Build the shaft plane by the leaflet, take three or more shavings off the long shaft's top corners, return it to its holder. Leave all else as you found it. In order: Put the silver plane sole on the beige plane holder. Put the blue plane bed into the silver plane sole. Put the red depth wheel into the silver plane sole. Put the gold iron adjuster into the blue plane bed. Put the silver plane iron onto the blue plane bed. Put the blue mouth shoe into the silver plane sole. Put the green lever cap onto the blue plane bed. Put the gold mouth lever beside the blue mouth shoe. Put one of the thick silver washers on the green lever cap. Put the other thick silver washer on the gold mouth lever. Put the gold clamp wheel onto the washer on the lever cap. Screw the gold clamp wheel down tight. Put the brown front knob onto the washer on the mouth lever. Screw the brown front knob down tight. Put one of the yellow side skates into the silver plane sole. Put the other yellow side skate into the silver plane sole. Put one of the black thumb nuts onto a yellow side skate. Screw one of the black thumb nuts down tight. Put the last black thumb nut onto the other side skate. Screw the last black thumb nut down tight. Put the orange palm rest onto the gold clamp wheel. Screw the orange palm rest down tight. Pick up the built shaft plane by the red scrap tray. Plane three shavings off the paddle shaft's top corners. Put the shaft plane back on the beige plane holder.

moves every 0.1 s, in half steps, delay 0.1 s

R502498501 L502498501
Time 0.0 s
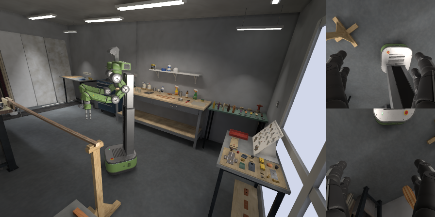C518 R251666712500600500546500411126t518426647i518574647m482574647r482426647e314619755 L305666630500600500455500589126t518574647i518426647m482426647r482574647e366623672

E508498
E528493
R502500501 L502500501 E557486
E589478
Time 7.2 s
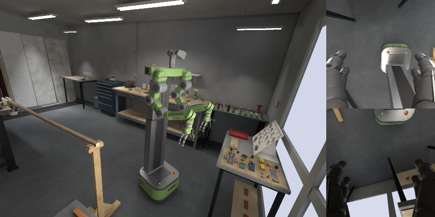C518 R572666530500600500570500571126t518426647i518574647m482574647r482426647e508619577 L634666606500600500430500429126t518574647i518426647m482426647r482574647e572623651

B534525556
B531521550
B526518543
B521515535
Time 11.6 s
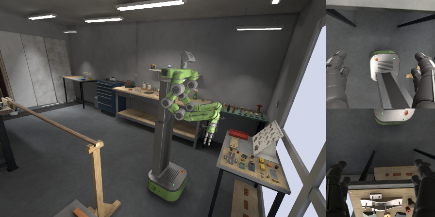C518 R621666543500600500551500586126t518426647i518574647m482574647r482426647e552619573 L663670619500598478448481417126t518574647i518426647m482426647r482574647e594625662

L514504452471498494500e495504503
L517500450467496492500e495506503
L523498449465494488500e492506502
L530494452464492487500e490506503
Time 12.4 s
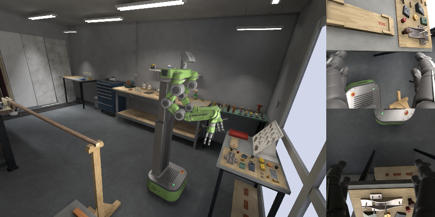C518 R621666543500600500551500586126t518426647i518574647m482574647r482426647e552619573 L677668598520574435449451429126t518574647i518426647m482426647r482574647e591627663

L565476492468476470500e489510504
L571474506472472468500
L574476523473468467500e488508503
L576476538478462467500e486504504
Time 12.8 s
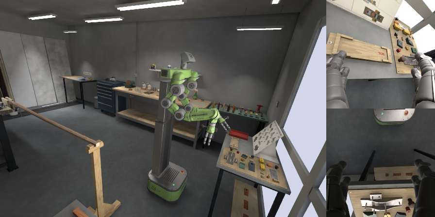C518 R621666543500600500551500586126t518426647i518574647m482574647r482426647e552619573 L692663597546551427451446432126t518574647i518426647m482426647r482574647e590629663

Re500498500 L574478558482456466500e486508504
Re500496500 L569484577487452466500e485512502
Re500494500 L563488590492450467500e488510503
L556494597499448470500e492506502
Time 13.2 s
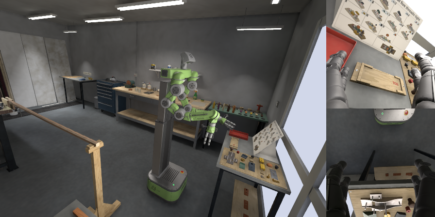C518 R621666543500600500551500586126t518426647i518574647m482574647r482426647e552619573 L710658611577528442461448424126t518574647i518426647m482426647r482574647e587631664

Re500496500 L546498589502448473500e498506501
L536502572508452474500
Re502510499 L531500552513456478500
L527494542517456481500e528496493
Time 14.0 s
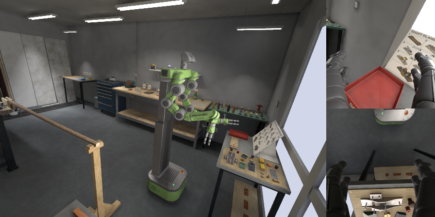C518 R621666543500600500551500586126t518426647i518574647m482574647r482426647e552619573 L726655641600502509510468406126t518574647i518426647m482426647r482574647e593632662

L493496558510448506500e537494480
L484504556508448509500e536492479
L478508560501446513500e538490477
L471508573491442517500e541488478
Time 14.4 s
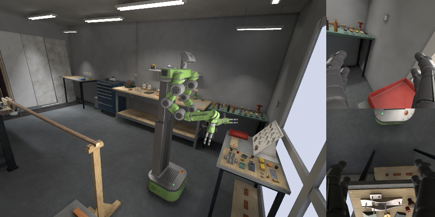C518 R621666543500600500551500586126t518426647i518574647m482574647r482426647e552619573 L724656655588505546546475415126t518574647i518426647m482426647r482574647e601631658

L468508591479436519500e545484482
L464508603466430520500e550480486
L460508601453430519500
L457508588445432517500
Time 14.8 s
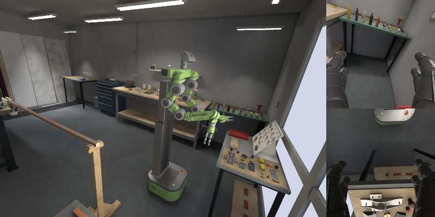C518 R621666543500600500551500586126t518426647i518574647m482574647r482426647e552619573 L715659676555528579583472452126t518574647i518426647m482426647r482574647e609628655

L458508567441438514500
L462504541440446512500
L468498521439452511500
L477490504441460510500e542470519
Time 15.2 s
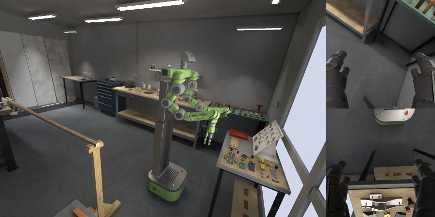C518 R621666543500600500551500586126t518426647i518574647m482574647r482426647e552619573 L706662689516566573596472504126t518574647i518426647m482426647r482574647e619621657

L485484490443468506500e537474520
L491478485446474504500e531474521
L496470481452480501500e527474521
L498466478455484499500e522478522
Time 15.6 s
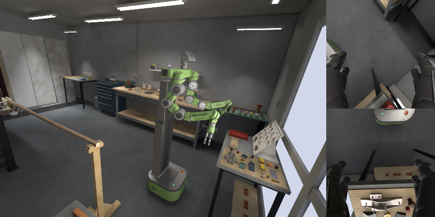C518 R621666543500600500551500586126t518426647i518574647m482574647r482426647e552619573 L703660686499591542592485535126t518574647i518426647m482426647r482574647e626615661

L501464478460486498500
L504464479466490497500
L505466481470494497500
L503470486475496496500
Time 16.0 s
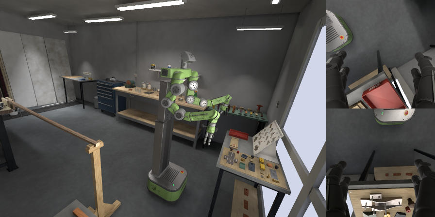C518 R621666543500600500551500586126t518426647i518574647m482574647r482426647e552619573 L704653680498599514589495546126t518574647i518426647m482426647r482574647e630610666

L501474490482496497500
L500480493487496498500
L500486496492498498500
hold
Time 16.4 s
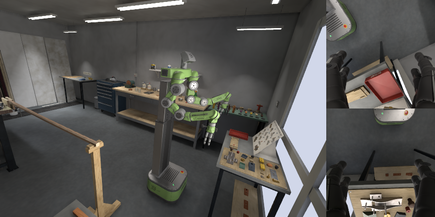C518 R621666543500600500551500586126t518426647i518574647m482574647r482426647e552619573 L705648677500600501587500549126t518574647i518426647m482426647r482574647e631608668

L496498498
hold
hold
hold
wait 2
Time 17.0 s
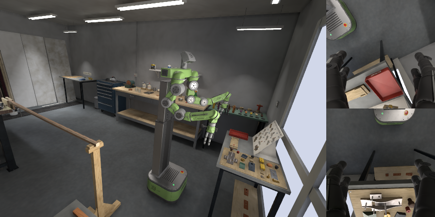C518 R621666543500600500551500586126t518426647i518574647m482574647r482426647e552619573 L705648677500600500587500549126t518574647i518426647m482426647r482574647e631608668

L495496499
hold
L496498500
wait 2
R494490482500492500500 Lt500496500i500504500m500504500r500496500
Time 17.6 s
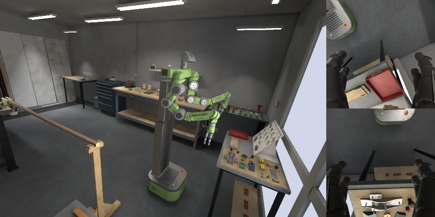C518 R621666543500600500551500586126t518426647i518574647m482574647r482426647e552619573 L704648677500600500587500549126t518574647i518426647m482426647r482574647e631608668

R489478462500482500500 Lt500490500i500510500m500510500r500490500
R486470445500474500500 L496498498500502500500t500488500i500512500m500512500r500488500
R484464435500468500500 Lt500490500i500511500m500511500r500489500
R484462430500466500500 Lt500493500i500511500m500511500r500489500
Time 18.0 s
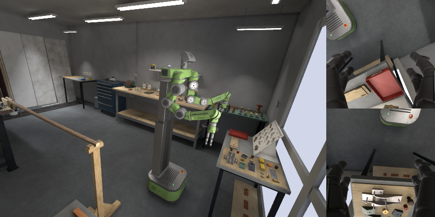C518 R619662534500600500537500593126t518426647i518574647m482574647r482426647e553616571 L704648677500600500588500548110t518563647i518437647m482437647r482563647e631607668

R483462429500466500500 L496498500500502500500t500495500i500511500m500511500r500489500
R481462430500466500500e519480470 L496498500t500495500i500511500m500511500r500489500
R482464431499466498500e518492468 Lt500494500i500511500m500511500r500489500e500494500
R479470433497466499500 Lt500493500i500511500m500511500r500489500
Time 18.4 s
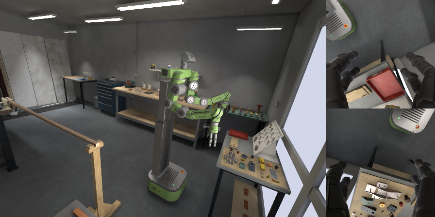C518 R616653518500600501512499599126t518426647i518574647m482574647r482426647e557610565 L704648677500600500588500547090t518556647i518450647m482450647r482550647e631607668

R474474434498466501500 L497498499500502500500t500492500i500511500m500511500r500489500
R471480436498466501500e508484470 Lt500491500i500511500m500511500r500489500
R469484437499466498500e507490468 L496498500t500491500i500512500m500512500r500488500
R466490439500466500500 L496498500500502500500t500491500i500512500m500512500r500488500
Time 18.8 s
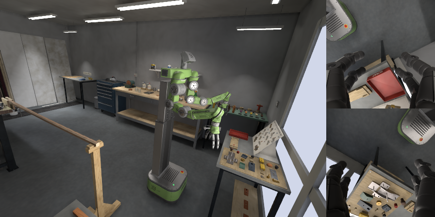C518 R611648504500600500486500599126t518426647i518574647m482574647r482426647e559606558 L704648677500600500589500546068t518546647i518462647m482462647r482538647e630607668

R462494441498466501500 Lt500491500i500512500m500512500r500488500
R458496441497466499500 L497500499t500489500i500511500m500511500r500489500
R458498441499466498500 Lt500488500i500506500m500506500r500494500
R459500443500466500500 L496498500500502500500t500487500i500505500m500505500r500495500
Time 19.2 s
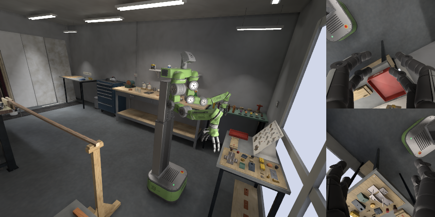C518 R603647491500600501461500592126t518426647i518574647m482574647r482426647e559603552 L704648677500600500589500546042t518534647i518476647m482476647r482524647e630607668

R460498445498468501500 Lt500496499i500506498m500506498r500494498
R466498455498474501500 Lt500487495i500522492m500522492r500478492
R476500468498482501500 L497500499t500496500i500500499m500500499r500500499
R486500485497490499500 Lt500489498i500510497m500510497r500490497
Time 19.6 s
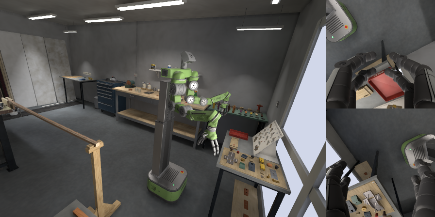C518 R596647479500600501442499581126t518426647i518574647m482574647r482426647e558600545 L703647677500600500589500545016t518521645i518489643m482489643r482511643e630607668

Lt500502502i500489504m500489504r500511504
R498498501500500500500
hold
R498498501
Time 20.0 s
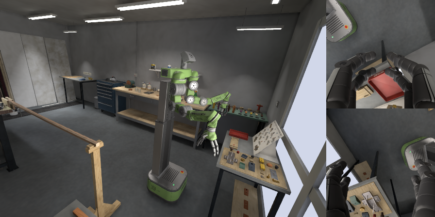C518 R595647478500600500439500580126t518426647i518574647m482574647r482426647e558600544 L703648677500600500589500545023t518520646i518482646m482482646r482518646e630607668

hold
B504500500
B511501500
L500500500500502500500 B519501501
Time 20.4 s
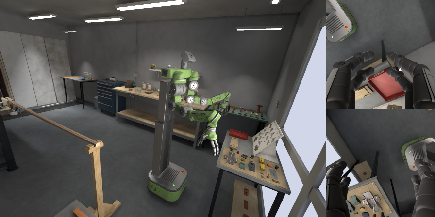C518 R595647478500600500440500580126t518426647i518574647m482574647r482426647e559600544 L704647676500600500589500545026t518521646i518479647m482479647r482521647e630607668

B527501501
B534502501
B540503501
B545503502
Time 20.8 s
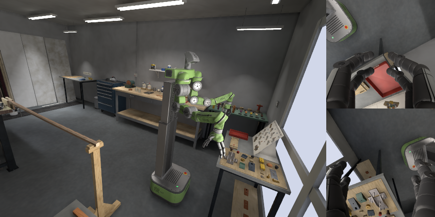C518 R607647472500600500439500579126t518426647i518574647m482574647r482426647e569600539 L715647671500600500590500544026t518521646i518479647m482479647r482521647e640607663

B549503502
B552503502
B553503501
B553503501
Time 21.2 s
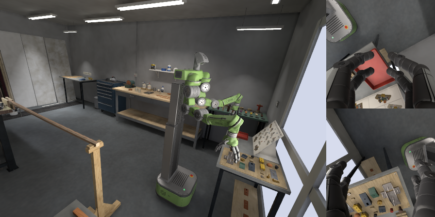C518 R628647462500600500439500579126t518426647i518574647m482574647r482426647e588600529 L735648662500600500589500545026t518521646i518479647m482479647r482521647e659607654

B552503502
B551503502
B548503502
B544503501
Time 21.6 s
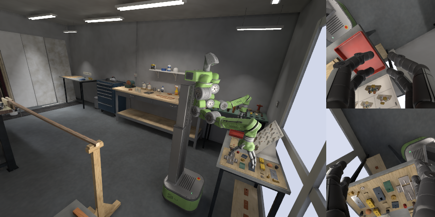C518 R649647452500600500439500579126t518426647i518574647m482574647r482426647e609600519 L755648652499600500589500545026t518521646i518479647m482479647r482521647e679607644

B538503501
B531502501
B525501501
B518501501
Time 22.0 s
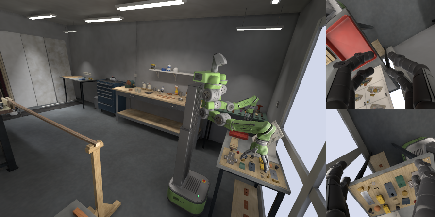C518 R664648445500600500438499579126t518426647i518574647m482574647r482426647e625600511 L770648645499600500589501546026t518521646i518479647m482479647r482521647e694607636

B510501500
hold
hold
hold
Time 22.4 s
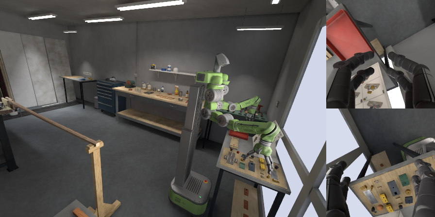C518 R667647443500600500438500579126t518426647i518574647m482574647r482426647e629600509 L773648644499600500589500546026t518521646i518479647m482479647r482521647e699607634

hold
hold
hold
hold
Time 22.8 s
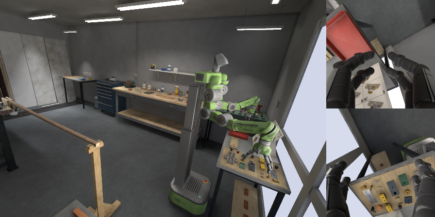C518 R667647444500600500438500579126t518426647i518574647m482574647r482426647e630600509 L772648644500600500589500546026t518521646i518479647m482479647r482521647e699607634

hold
hold
R504504528500498500500t500502500i500498500m500498500r500502500
R515510554500496500500t500508500i500492500m500492500r500508500
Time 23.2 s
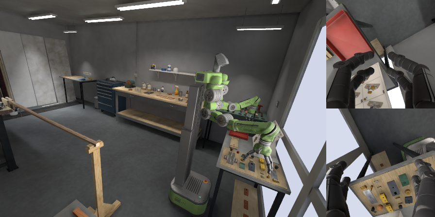C518 R667647444500600500438500579126t518426647i518574647m482574647r482426647e630600509 L772648644500600500589500546026t518521646i518479647m482479647r482521647e699607634

R521516578500494500500t500512500i500488500m500488500r500512500
R527518591500492500500t500511500i500489500m500489500r500511500
R528520597500492500500t500508500i500489500m500489500r500511500
R526522598502492499500t500506500i500489500m500489500r500511500
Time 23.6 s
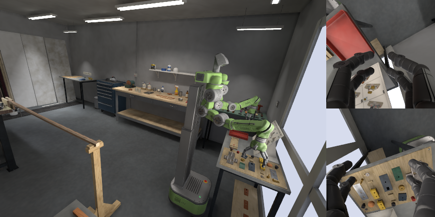C518 R673651461500600499434500575106t518439647i518561647m482561647r482439647e627604520 L772648644500600500589500546026t518521646i518479647m482479647r482521647e699607634

R526522598502492499500t500505500i500489500m500489500r500511500
R528522597502492499500t500505500i500489500m500489500r500511500
R527522595502492499500t500507500i500489500m500489500r500511500
R527522595503492501500t500508500i500496500m500496500r500504500
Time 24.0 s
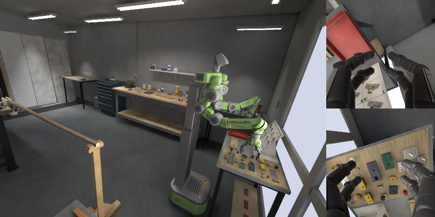C518 R679656483500600499430501571087t518446647i518548647m482548647r482452647e623609532 L772648644500600500589500546026t518521646i518479647m482479647r482521647e699607634

R528522597503492501500t500509500i500496500m500496500r500504500
R528522597502492499500t500509500i500497500m500497500r500503500
R525522596502492499500t500500499i500494499m500494499r500506499
R525522596502492499500t500512499i500475496m500475496r500525496 L497498499
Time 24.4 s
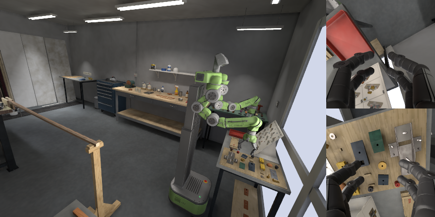C518 R686661504500600499425500567070t518456647i518543647m482543647r482457647e619613538 L772648644499600500589500546026t518521646i518479647m482479647r482521647e699607634

R527520595502492499500t500501500i500499500m500499500r500501500
R523522593502492499500t500502500
R502532580502488499500
R475538558502486499500
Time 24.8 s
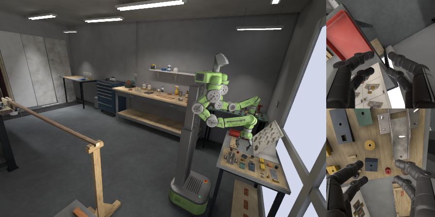C518 R691666525500600499421500562062t518459647i518537647m482537647r482463647e617617541 L772648644500600500589500546026t518521646i518479647m482479647r482521647e699607634

R446536510502486499500
R425530465502488499500
R416524442502492499500
R420520437500492500500
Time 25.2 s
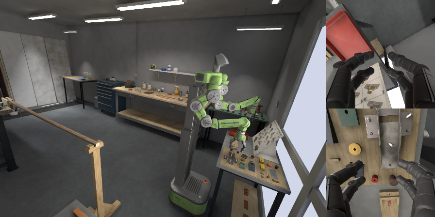C518 R679674525500600500416500554066t518459647i518540647m482540647r482460647e606620544 L772648644499600500589501546026t518521646i518479647m482479647r482521647e699607634

R438516448500494500500
R456514463500496500500
R475508480
Re503530501
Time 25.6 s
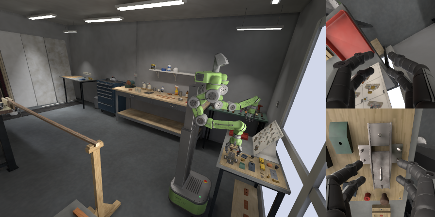C518 R666677515501600501414500550066t518459647i518540647m482540647r482460647e598619549 L772648644500600500589500546026t518521646i518479647m482479647r482521647e699607634

hold
hold
hold
R497498499
R496498498
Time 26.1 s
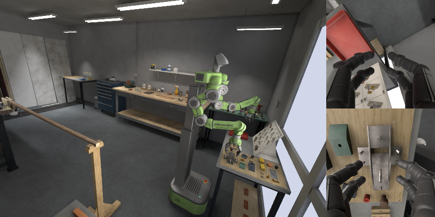C518 R666677515500600500414500550066t518459647i518540647m482540647r482460647e597620550 L772648644500600500589500546026t518521646i518479647m482479647r482521647e699607634

R496498498
hold
hold
R497520499
R497540499501498502500
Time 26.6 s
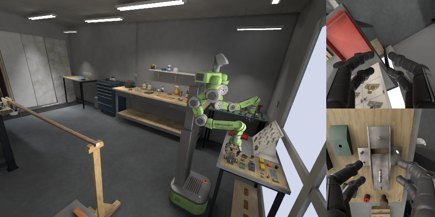C518 R666677514500600500414500550066t518459647i518540647m482540647r482460647e597620550 L772648644500600500589500546026t518521646i518479647m482479647r482521647e699607634

R498544501
R500534500
R497518499
hold
